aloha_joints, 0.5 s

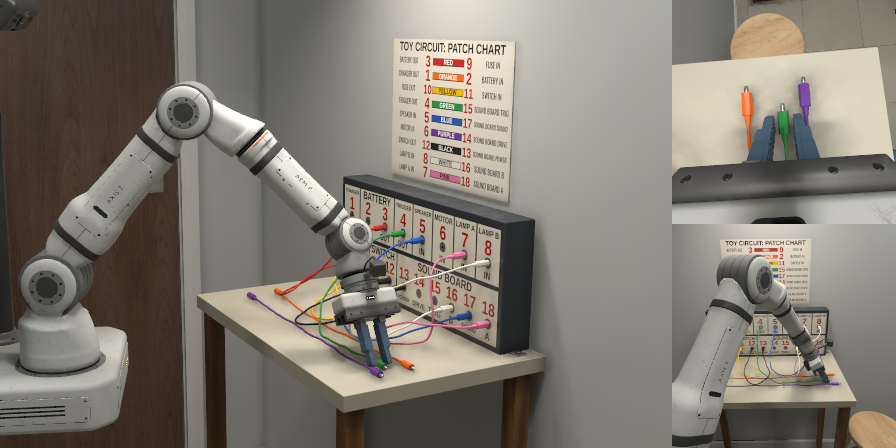R joints 9 33 102 -44 38 94, 633 -187 15, 17 -47 -87, -93 -36 0, 20. Torso joints 359. Base. Camera 327 -1771 592, 14 97 -20, 99 -14 1
[0.155, 0.580, 1.772, -0.773, 0.670, 1.641, 0.18, 0.359, 0.000, 0.000, 0.000]

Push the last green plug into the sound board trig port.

[0.156, 0.572, 1.775, -0.770, 0.665, 1.624, 0.00, 0.359, 0.000, 0.000, 0.000]
